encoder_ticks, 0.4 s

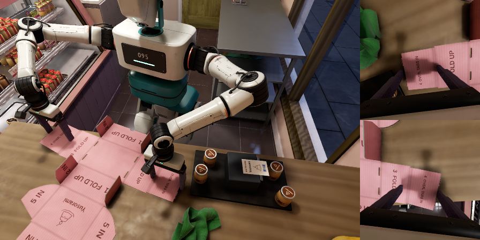R joints 113 49 -120 99 -75 74 43, 473 -263 37, 0 5 -100, 1 -100 -5, 113. L joints 113 45 -124 101 -79 72 51, 468 257 17, 1 5 -100, 2 -100 -5, 112. Torso joints 287. Base. Camera 811 452 767, -63 -27 -73, -40 91 1
3329,2609,683,3176,1194,2890,2538,113,3331,2560,639,3198,1151,2872,2624,112,287,0,0,2048

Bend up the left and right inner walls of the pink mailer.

3363,2620,719,3168,1277,2904,2513,112,3326,2549,633,3195,1143,2872,2633,112,286,0,0,2048
